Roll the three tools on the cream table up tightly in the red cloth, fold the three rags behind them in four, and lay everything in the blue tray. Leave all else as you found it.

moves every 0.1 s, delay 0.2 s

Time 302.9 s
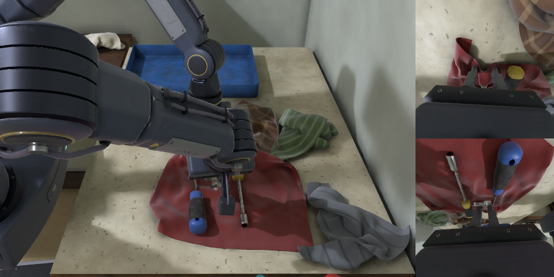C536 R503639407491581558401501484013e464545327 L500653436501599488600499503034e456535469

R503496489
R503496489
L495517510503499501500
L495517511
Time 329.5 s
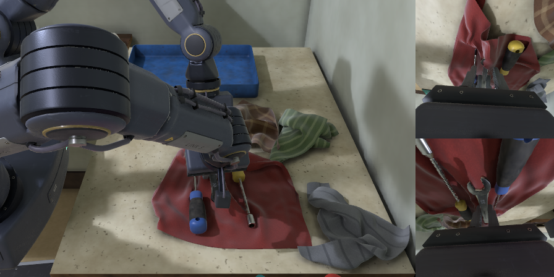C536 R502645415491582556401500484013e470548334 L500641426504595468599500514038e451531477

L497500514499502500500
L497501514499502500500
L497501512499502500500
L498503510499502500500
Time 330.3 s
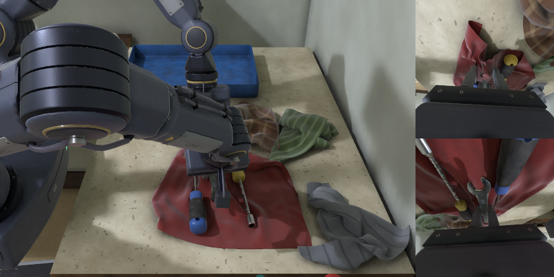C536 R502645415491583556401500484013e470548334 L499643435503594466600500509038e451532485

L499505501
L499503501
hold
hold
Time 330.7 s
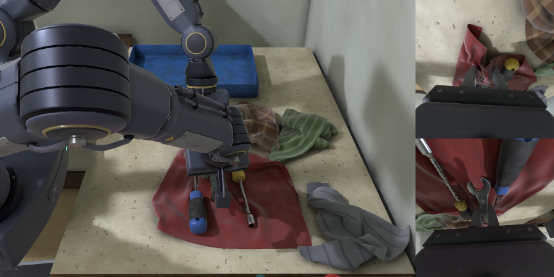C536 R502646415491583556401500484013e470548334 L499646435503594466600500510038e452534485

hold
L499499500500500500494
L499500500
L500502500
L500504500500500500504
L499505500
L499506499
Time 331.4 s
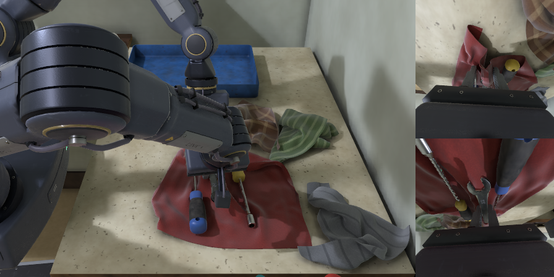C536 R502645415491583556401500484013e470548334 L499647435503594466600500510032e452534485

L499506499
L499505499
L499505500
L499505500
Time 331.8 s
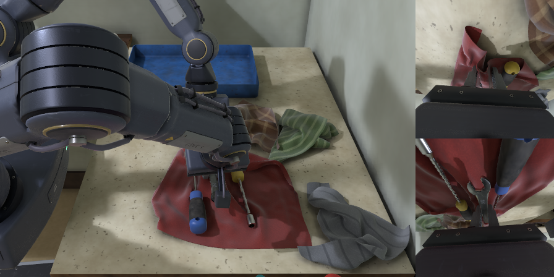C536 R502646415491583556401500484013e470548334 L499649435503594466600500510032e454536485

L499505500500501499500
L499503500
L499502500
hold
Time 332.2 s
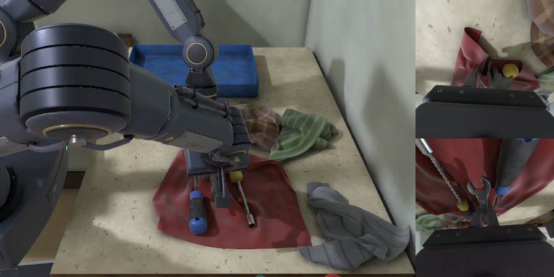C536 R502646415491583556401500484013e470548334 L499652435503594466600500509032e455537485

hold
hold
L499501499
L499503498
L499505498
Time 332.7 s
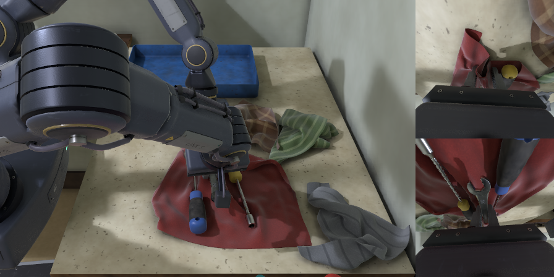C536 R502646415491583556401500484013e470548334 L499652435503594466600500509032e455537485

L499506498
hold
hold
hold
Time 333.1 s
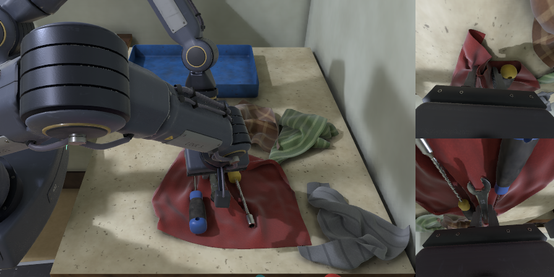C536 R502646415491583555401500484013e470548334 L499652434503594466600500509032e456538484

hold
L499507499
hold
L498506500
L498506500
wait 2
R499498500
R499496501501500500500
R499495502502500500500
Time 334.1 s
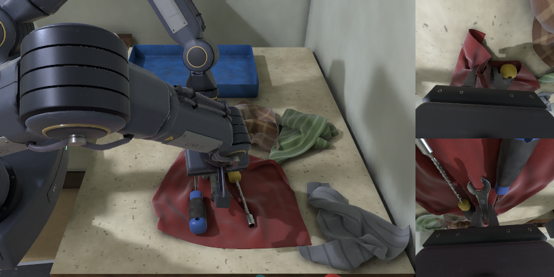C536 R502646415491583555401500484013e470548334 L499652434503594466600500509032e456538484

R499495502503500501500
R499495501504500501500
R499494501
R499494502503500500500
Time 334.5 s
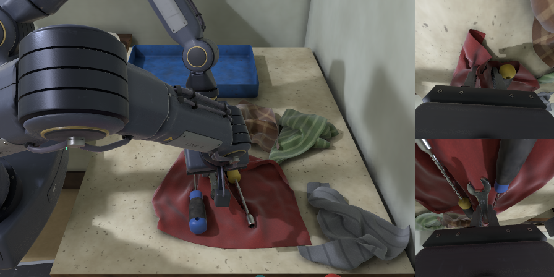C536 R502644416490581558401500484013e470549333 L499652434503594466600500509032e456538484

R499494502503500500500
R500495501504500501500
R500494501504500501500
R500494502 L498507500
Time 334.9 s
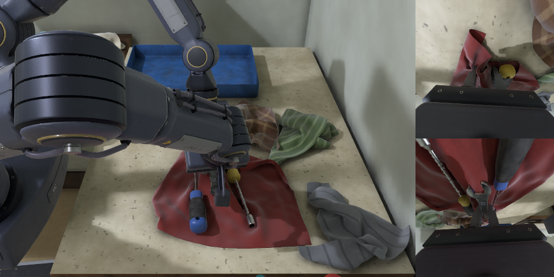C536 R502643416490580560401500483013e469549332 L499652434503594466600500509032e456538484

R499494502503501500500
R499494502504500500500
R499494502504500501500
R499494502504500501500
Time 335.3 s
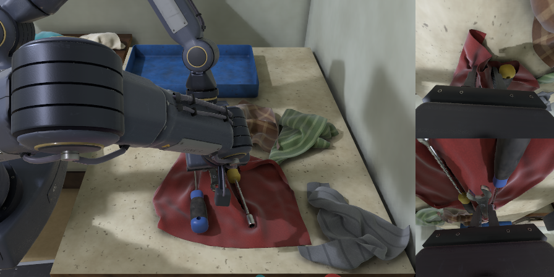C536 R502641417490578562401500484013e469550330 L499652434503594466600500509032e456538484

R499493501504500500500
R499494500504500500500
R500494501504501501500
hold
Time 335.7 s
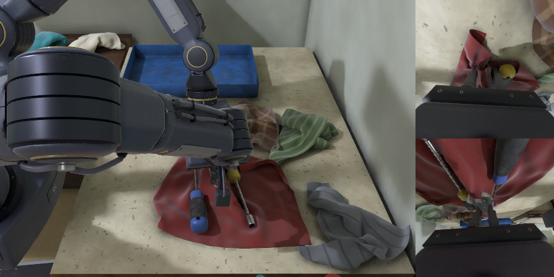C536 R502639417489575565401500483013e468551328 L499652434503594466600500509032e456538484

R499497501502500500500
hold
hold
hold
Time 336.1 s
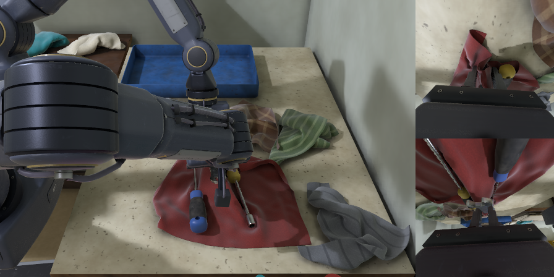C536 R502639418489573567401500484013e468552327 L499652434503594466600500509032e456538484

hold
hold
R500498501501500500500
R500498501503500500500
R499498501504500501500
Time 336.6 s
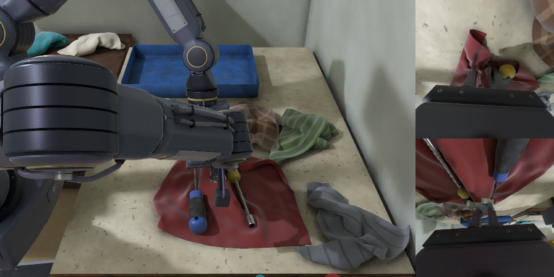C536 R502639418489573567401500484013e468552327 L499652434503594466600500509032e456538484

R499497502504500501500
R499497503504500501500
R499497502505500501500
R499497502505500501500
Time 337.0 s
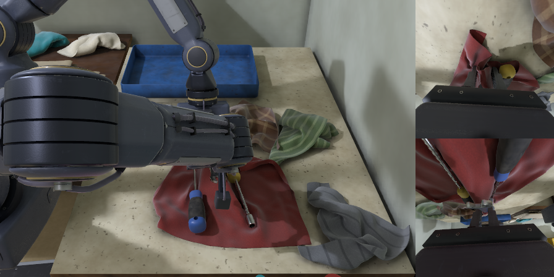C536 R502638418488571570401500484013e468554325 L499652434503594466600500509032e456538484

R499497502505500500500
R499497502504500500500
R499497502504500501500
R499497502504500501500
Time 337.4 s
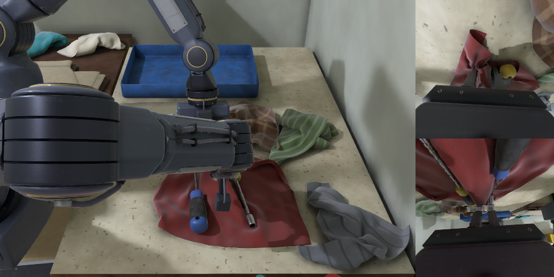C536 R501638419488567574401500483013e468557322 L499652434503594466600500509032e456538484

R499498502504500501500
R499497502505500500500
R499496503505500500500
R498496503505500501500
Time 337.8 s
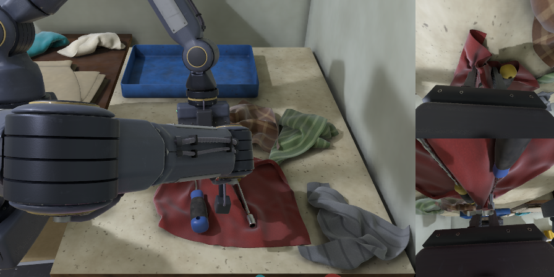C536 R501637419487563577401500483013e468560320 L499652434503594466600500509032e456538484

R498496503505500501500
R499496503505501501500
R499496503505500501500
R499496503505500501500
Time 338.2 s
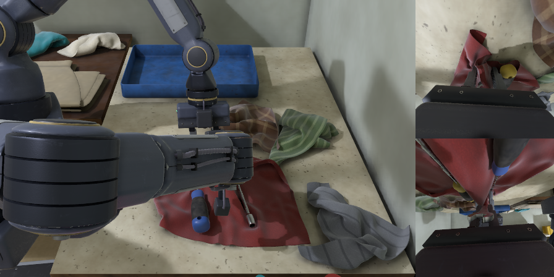C536 R501636420487558580401500484013e468564318 L499652434503594466600500509032e456538484

R499495503505500500500
R499496503504500500500
hold
hold
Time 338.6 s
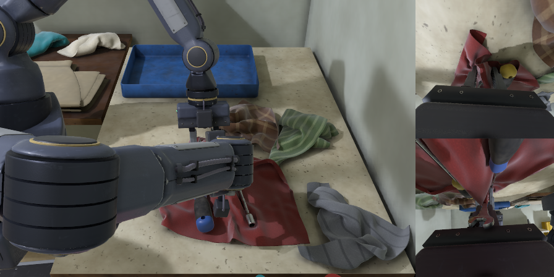C536 R501635421486554583401500484013e468566317 L499652434503594466600500509032e456538484

hold
hold
hold
hold
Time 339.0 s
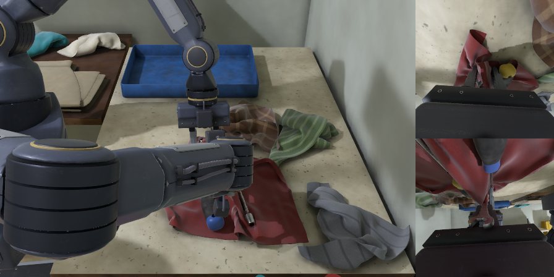C536 R501635421486553583401500484013e468566317 L499652434503594466600500509032e456538484

hold
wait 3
R499497501
R499496501
R499495502
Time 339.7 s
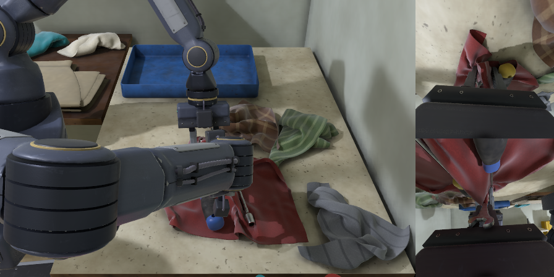C536 R501635421486553583401500484013e468566317 L499652434503594466600500509032e456538484

R499495502
R499495502
R499495502
R499494503
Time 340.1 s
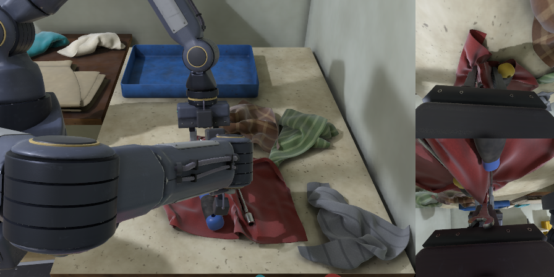C536 R501634422486554583401500484013e468565317 L499652434503594466600500509032e456538484

R499494503
R499494503
R499493503
R500493503
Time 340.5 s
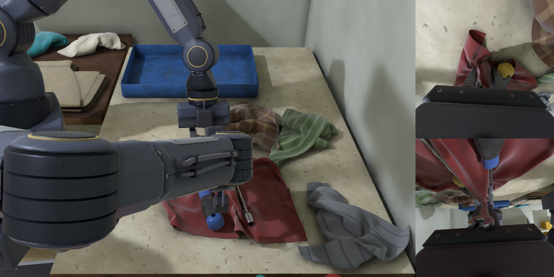C536 R501633422486555583401500483013e468564318 L499652434503594465600500509032e456538485

R500492503
R500492503
R499492503
R499492504
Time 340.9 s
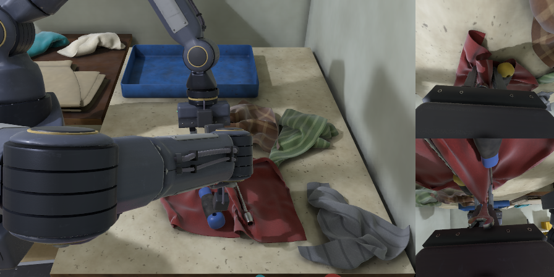C536 R501632422486555582401500483013e468563318 L499652434503594465600500509032e456538485

R499491504 L497507499
R499490505
R500490505 L497506499
R500494502
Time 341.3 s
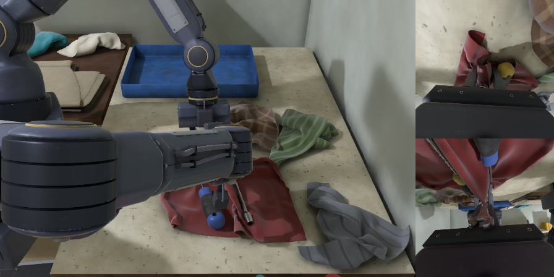C536 R501631423486555582401500483013e468562318 L499652434503594465600500509032e456538485

L497507499
hold
hold
hold
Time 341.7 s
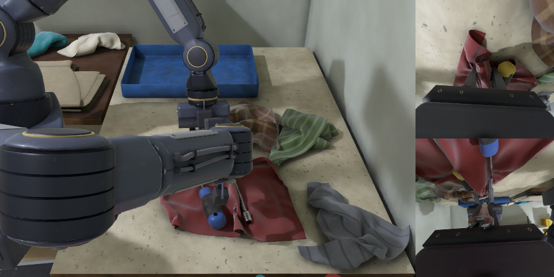C536 R501629424486552584401500484013e467564317 L499652434504594466600499509032e456538484

L497505499500499500505
L497502499
L497496499499499501500
L497489499499498500500
L498483498498497500505
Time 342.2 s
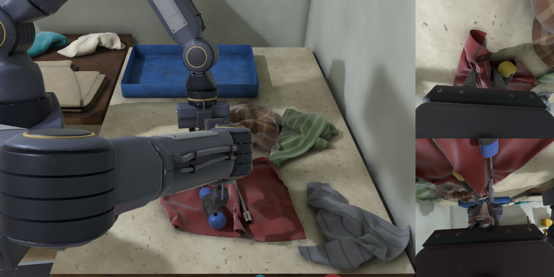C536 R501629424486552584401500484013e467564317 L499652434504594466600500510032e455537484

L498480497498497500497
L499480497497498500500
L499482496497498499500
L500484496497498499507
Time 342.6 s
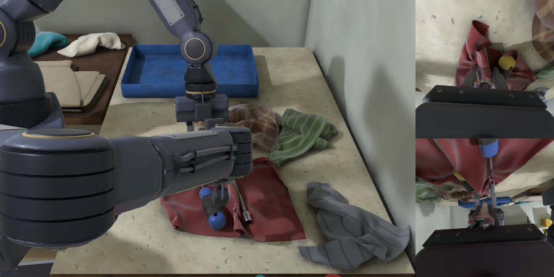C536 R501629423486552584401500484013e467564317 L498646433504593464599501513037e451533486

L500484495497498499500
L500485495497498500500
L499487496497499500500
L500491497
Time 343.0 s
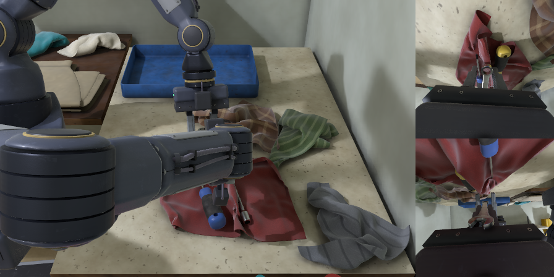C536 R501629423486552584401500484013e467564317 L499639431507591460599500516034e448531487

L500494499499499500500
L500497499499499500500
hold
hold
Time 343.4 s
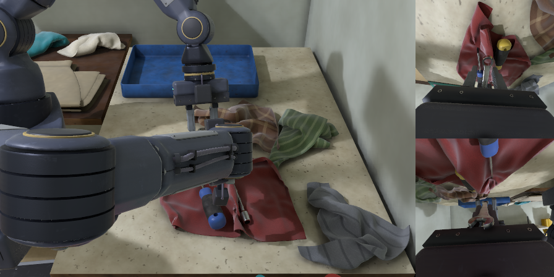C536 R501629423486552584401500484013e467564317 L499636430507590458598501517034e447530488

L500497501500501499493
L501494501
L501494501
L500497500500500500493
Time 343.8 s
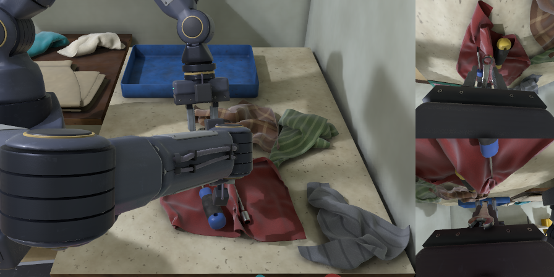C536 R501629423486552584401500484013e467564317 L499635430507590457599500517034e447529488

hold
hold
L499500501
hold
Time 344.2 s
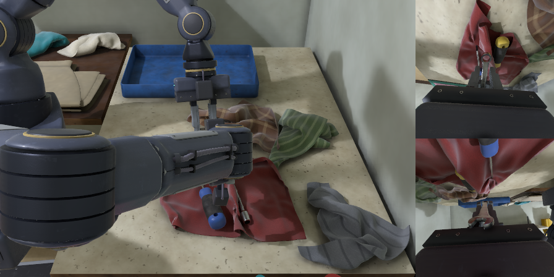C536 R501629423486552584401500484013e467564317 L500634430507590457599500517022e446529488

hold
hold
L499499500500500500478
hold
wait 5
